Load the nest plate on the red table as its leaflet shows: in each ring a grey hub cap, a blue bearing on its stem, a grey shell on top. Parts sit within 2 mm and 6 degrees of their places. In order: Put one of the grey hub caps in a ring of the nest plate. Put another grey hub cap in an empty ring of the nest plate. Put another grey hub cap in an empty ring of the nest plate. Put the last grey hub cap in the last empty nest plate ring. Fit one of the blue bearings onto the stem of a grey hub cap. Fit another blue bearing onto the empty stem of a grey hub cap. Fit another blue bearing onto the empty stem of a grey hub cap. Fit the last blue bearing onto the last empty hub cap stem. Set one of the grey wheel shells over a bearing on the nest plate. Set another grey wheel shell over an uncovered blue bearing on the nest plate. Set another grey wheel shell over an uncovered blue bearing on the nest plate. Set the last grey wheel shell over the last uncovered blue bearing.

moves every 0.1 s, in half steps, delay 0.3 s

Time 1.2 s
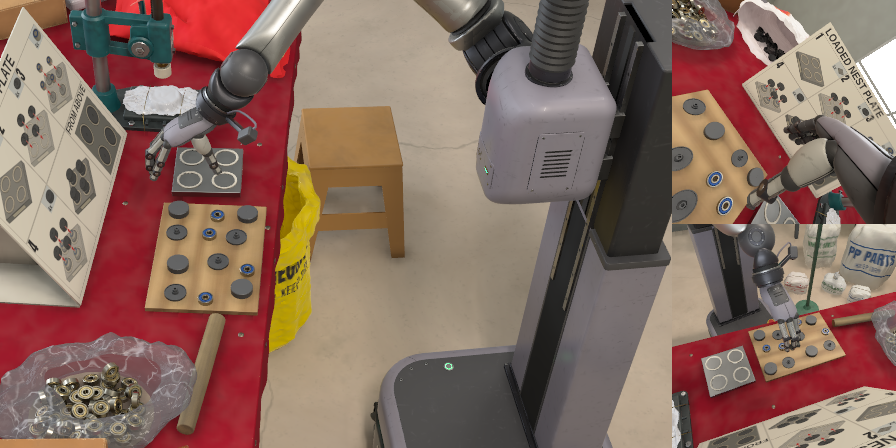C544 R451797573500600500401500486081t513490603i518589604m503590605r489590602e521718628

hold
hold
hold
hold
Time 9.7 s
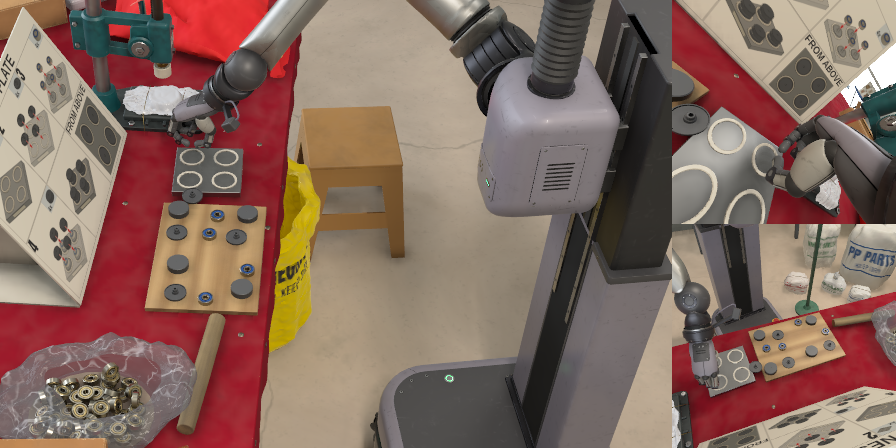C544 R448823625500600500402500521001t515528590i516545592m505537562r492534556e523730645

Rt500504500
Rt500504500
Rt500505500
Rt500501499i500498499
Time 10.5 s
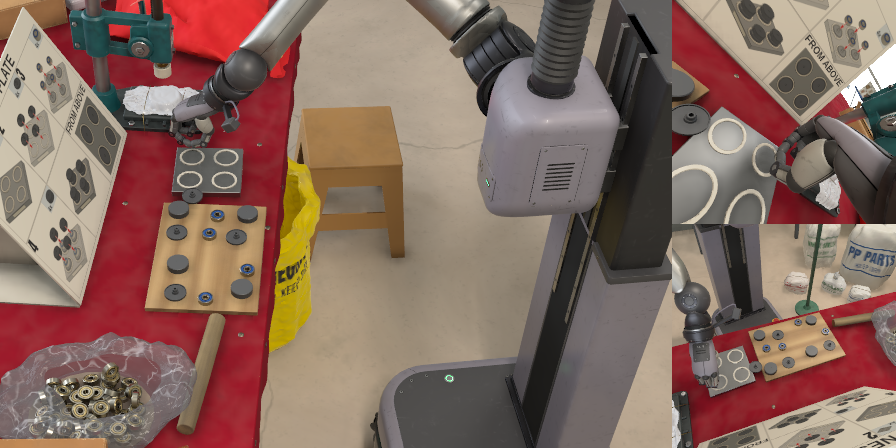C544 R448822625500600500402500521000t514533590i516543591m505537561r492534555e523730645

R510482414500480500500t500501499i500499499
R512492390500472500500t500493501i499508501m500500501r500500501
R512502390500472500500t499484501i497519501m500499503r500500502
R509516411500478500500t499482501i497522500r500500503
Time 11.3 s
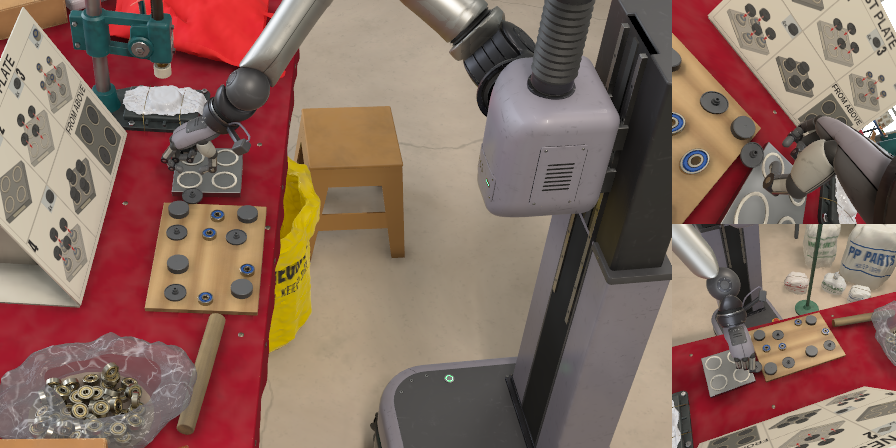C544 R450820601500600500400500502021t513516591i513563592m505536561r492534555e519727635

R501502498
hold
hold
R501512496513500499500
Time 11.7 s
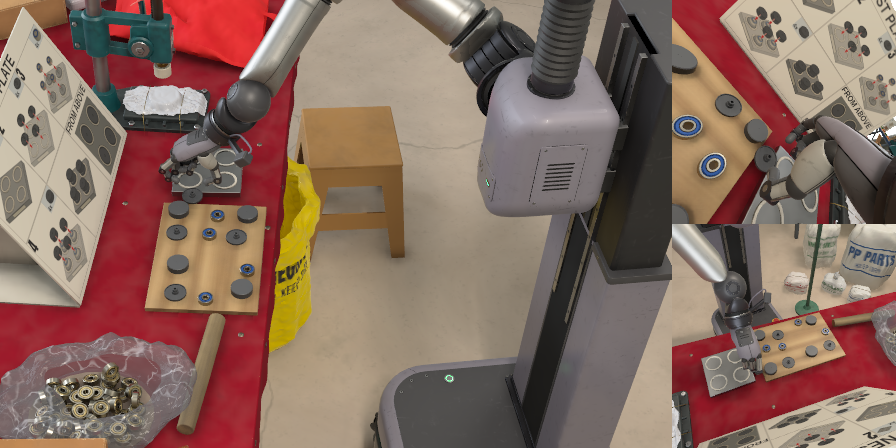C544 R451823600500600500400500502025t513513591i513566591m505537563r492534556e518728635

R502526494523500499500
R502536494520500500500e478520469
R501534498
R502524501
hold
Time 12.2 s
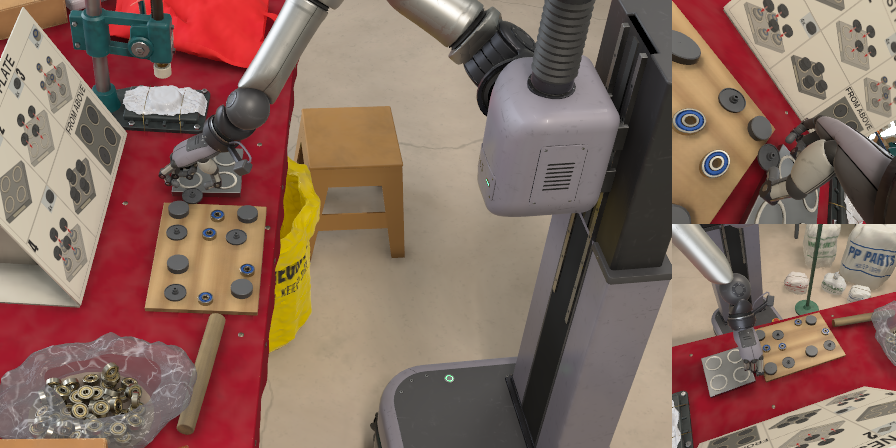C544 R451826599500600509400500502025t513513591i513566591m505537563r492534556e515730630

R501502498
Rt500504500i500496500
Ri500495500
hold
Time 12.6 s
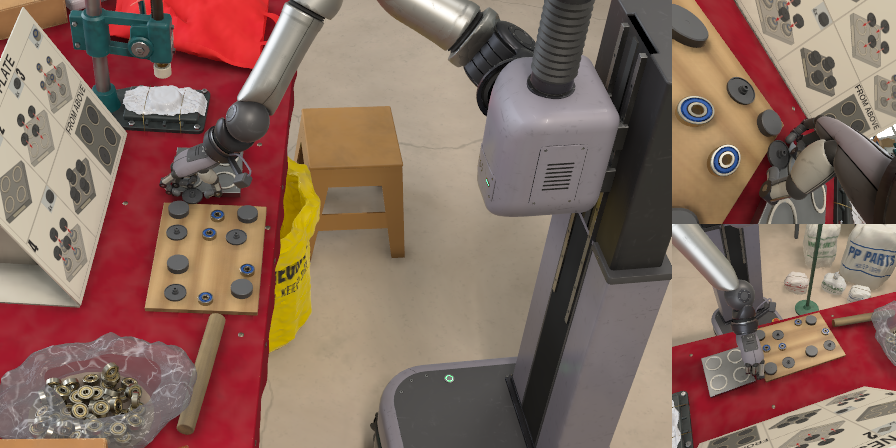C544 R451830600500600510400500502025t513513591i513566591m505537563r492534556e514732630

Rt501502500i501495500
Ri501495500
Rt500497500i500499500
Rt499500499i500498499m500500499r500500499
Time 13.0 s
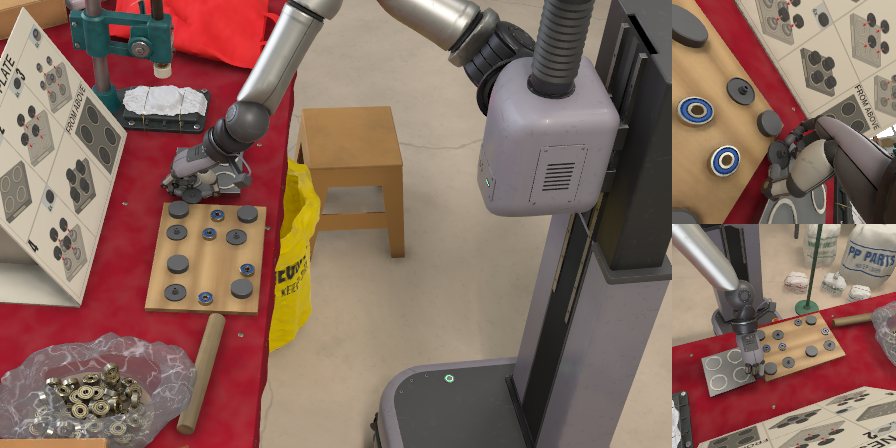C544 R451830600500600510400500502019t514517591i514561591m505537563r492534556e514732630

Rt499503499i500498499m500500497r500500498
Rt500504499i501496499r500500497
Rm500500497
Rt501503499i501495498m500500497r500500498
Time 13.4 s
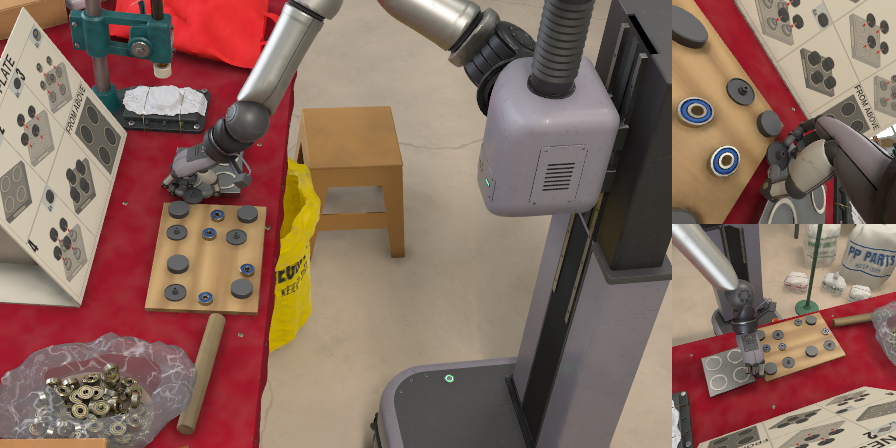C544 R451829600500600510400500502019t513517590i514559591m505537561r492534554e514732630

Rt501504499i501494498r500500498
Rt500505499i500493498m500500497r500500498
hold
Rm500500498r500500498
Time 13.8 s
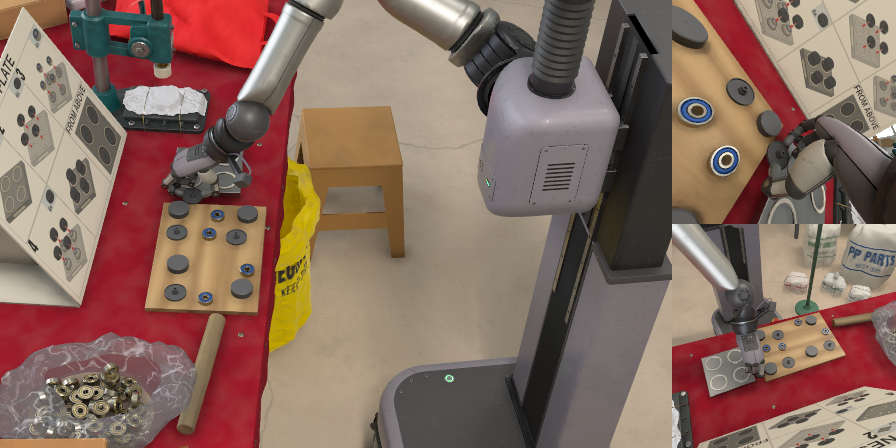C544 R451829600500600510400500502018t514517591i514559591m505537558r492534552e514732630

R501494498i501492497m500500498r500500498
R501482498
R499464504
R500444514m500501498r500501499
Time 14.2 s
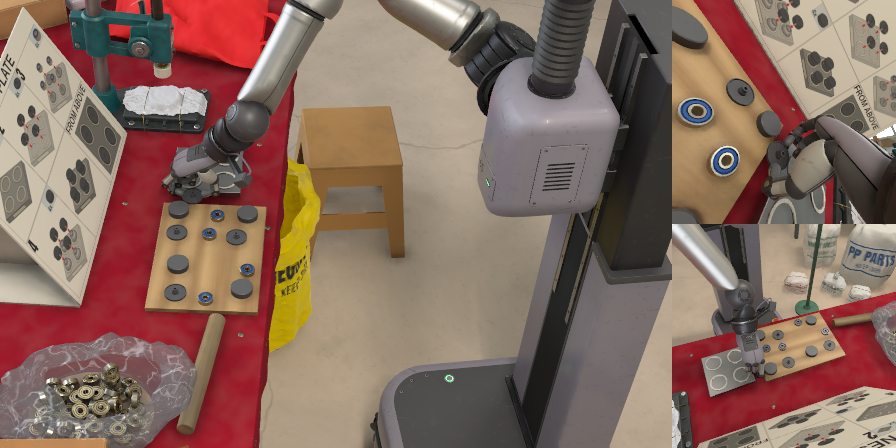C544 R451829600500600510400500502018t514517591i514559591m505537555r492534550e514732630

R498440538497506500500
R494452570493516500500
R493470596487526501500
R491488606486530502500i501493498r500501499e531508566
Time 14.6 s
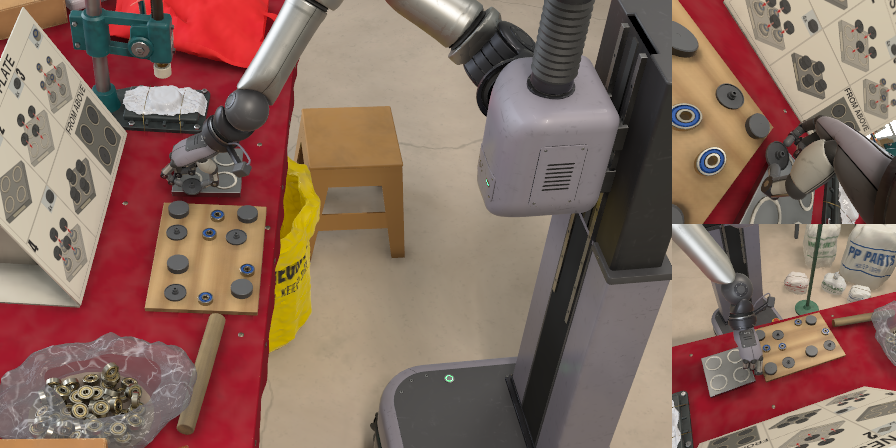C544 R450820603500600509400500504019t514517591i514559591m505538553r492535548e518727632

R493502596489526502500
R495516573493518500500
R497520545497508500500
R499520522
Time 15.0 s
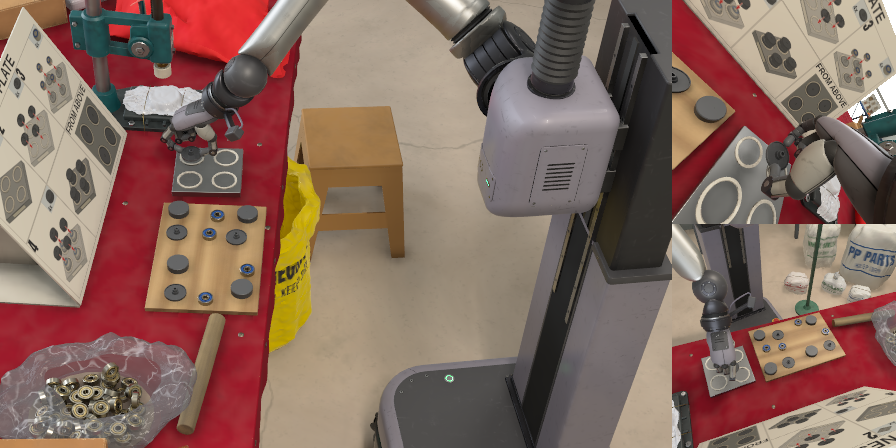C544 R449819619500600502402500518019t514517591i514559592m505538553r492535547e523727642

R500514507
hold
R501502498
hold
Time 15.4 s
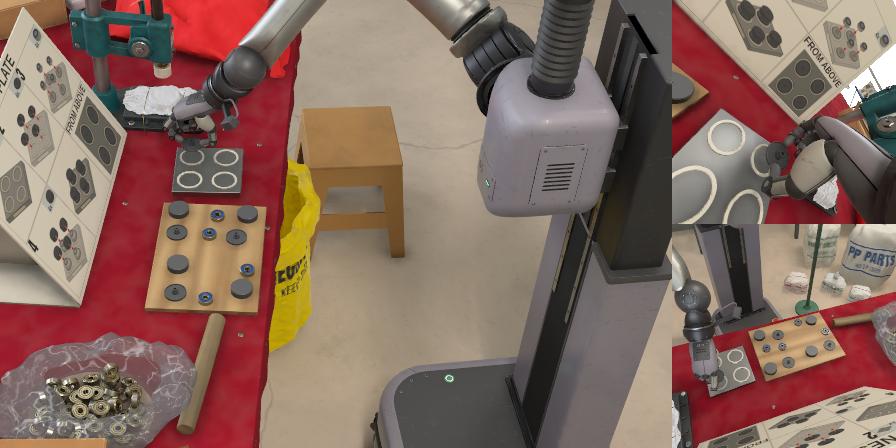C544 R448822625500600501402500522019t514517591i514559592m505538553r492536547e523729644

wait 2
R501514498494500498500
R500528500490500497500
R500536500490500497500
R500532500493500500500
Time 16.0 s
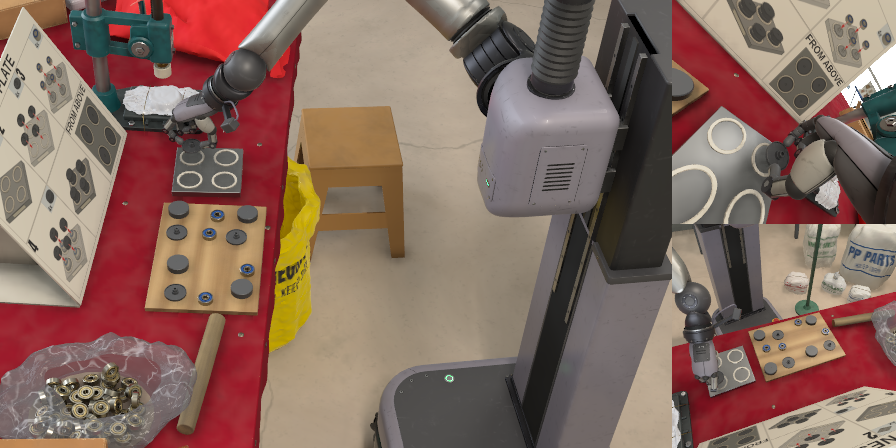C544 R448823625500600500402501522019t514517591i514559592m505538553r492536547e523730645

R503520500
hold
hold
hold
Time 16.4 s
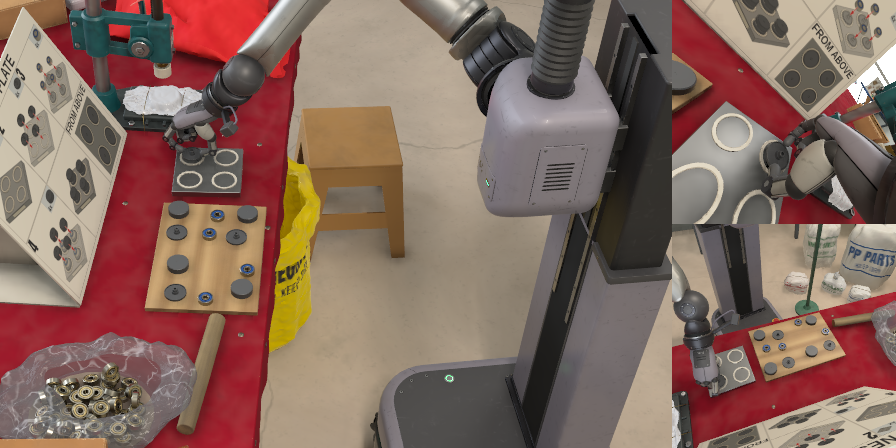C544 R448829625501600495402503521019t513517591i514559592m505538553r492536547e521734646

Ri501495498
Rt500502499i500498499
Rt500499500i500501500
Rt500497500i500502500
Rt499496500i499504500
Rt499495500i499505500
Rt499495500i499507501m500499504r500499504
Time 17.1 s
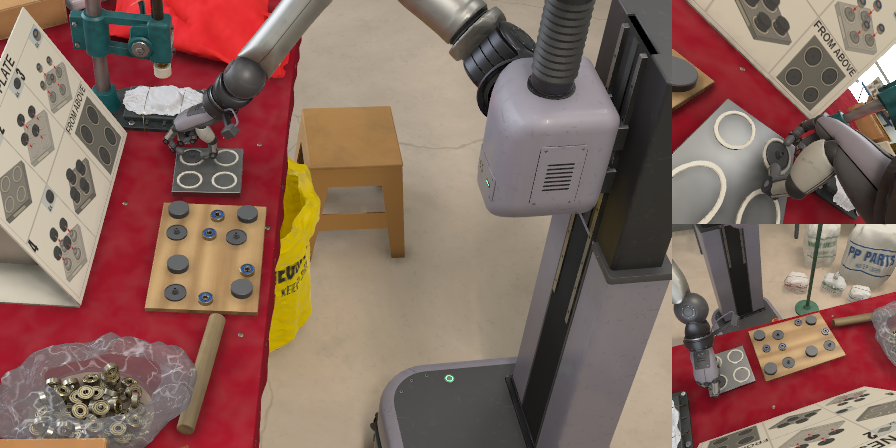C544 R448829625501600495402502521020t513516591i514560591m505538553r492536547e521734646

Rt498496500i499506501m500498506r500498505
Rt500500499i499506501m500499507r500498505
Ri500502500m500500505r500499504
Ri500499500m500500504r500500503
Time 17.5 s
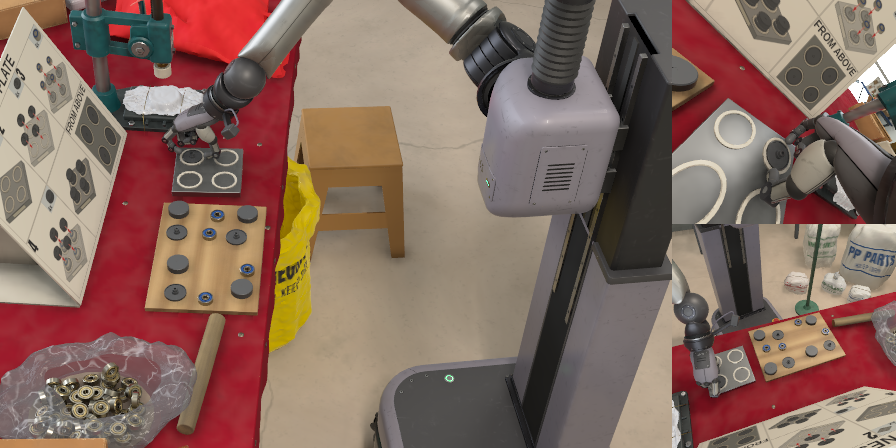C544 R448829625501600495402502521028t512511591i513566592m505537556r492534550e521734646

Rt501501500
hold
Rr500500501
hold
R501490498
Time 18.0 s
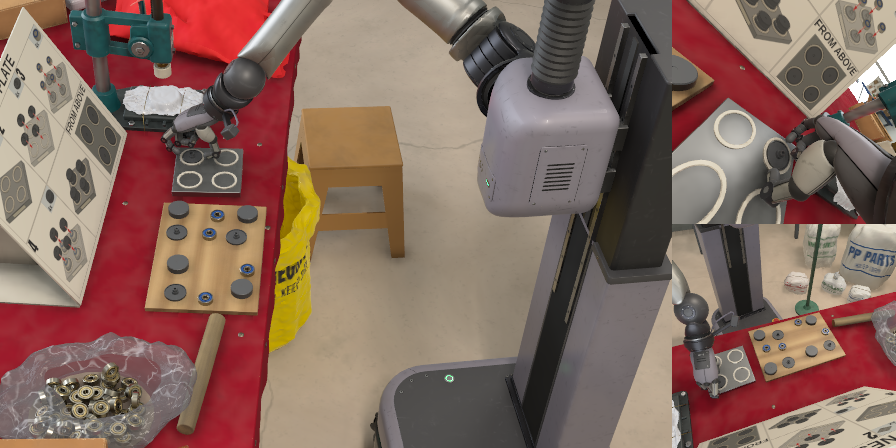C544 R448829625501600495402502521026t513512590i513567592m505536562r492534555e521734646

R501476498
R501456488
R500438473500496500500
R499438446502486501500e508464481
R498454417503474502500e497474473
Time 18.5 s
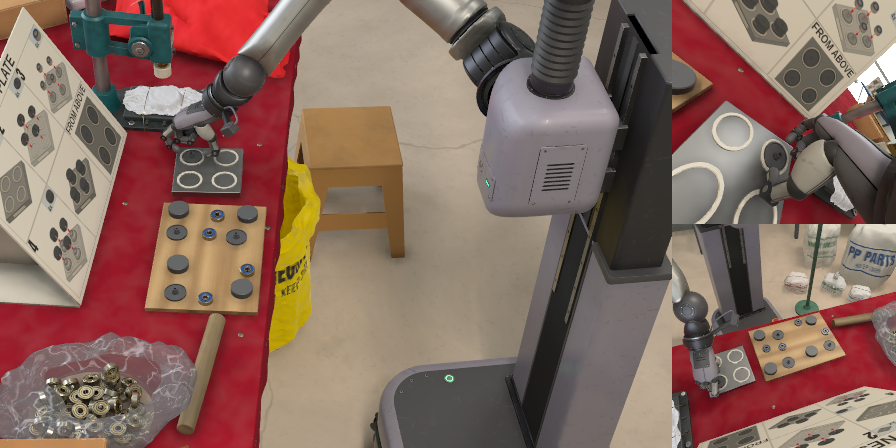C544 R448826625501600495402502521026t513513590i513567592m505536562r492534555e522732645

R498476396504462501500e484488464
R498490386504456501500
R498496383503454502500
R498498383503456502500
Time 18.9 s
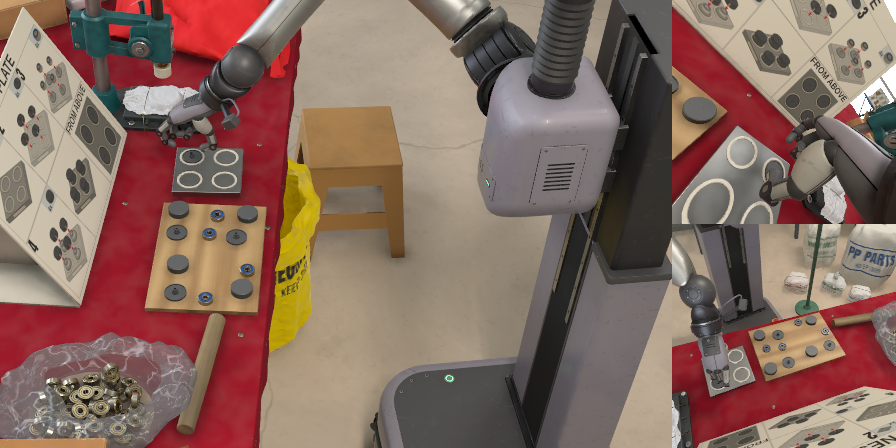C544 R448818613501600496400501509026t513513590i513567592m505536562r492534555e522727641

R498500383503456502500
R498502383503456502500
R500512397503464502500
R500524421500478503500
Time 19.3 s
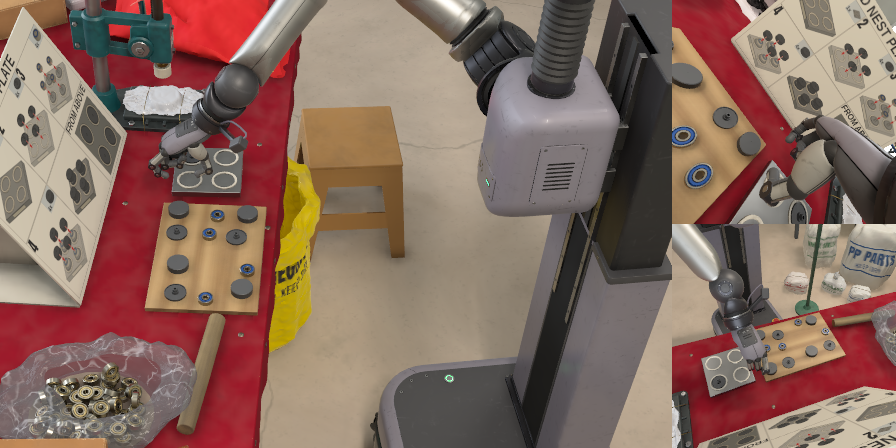C544 R447817593501600499402501482026t513513590i513567592m505536562r492534555e518727632

R500530451
R500528476
R501518491
R500508497500500500500
